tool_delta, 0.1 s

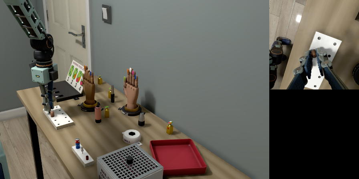R -355 523 996, 0 100 0, 34 0 94, 13. Base. Camera 575, 1 40 92, 100 -3 0

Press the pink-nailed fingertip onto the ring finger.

R490510472500500504487
